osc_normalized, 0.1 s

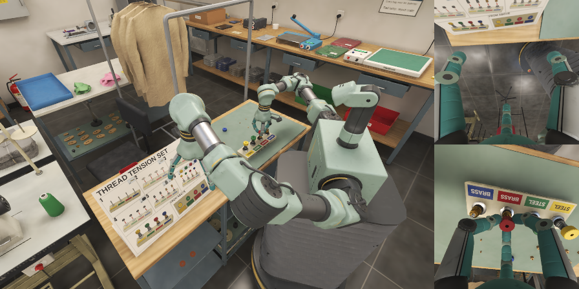R 323 -342 895, 0 0 -100, 78 62 0, 23, tips 0 -19 146, 17 10 146, -17 10 146. L 503 214 1125, 0 0 -100, -9 -100 0, 142, tips 0 82 147, 71 -41 147, -71 -41 147. Base. Camera 306 666 1664, 20 -73 -66, -97 -24 -3

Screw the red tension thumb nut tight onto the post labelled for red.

[0.000, 0.000, 0.000, 0.000, 0.001, 0.320, 0.63, 0.000, -0.008, 0.001, 0.009, 0.002, 0.001, -0.009, 0.001, 0.000, 0.000, 0.000, 0.000, 0.000, 0.000, 0.000, -1.00, 0.000, 0.000, 0.000, 0.000, 0.000, 0.000, 0.000, 0.000, 0.000, 0.000, 0.000, 0.000]
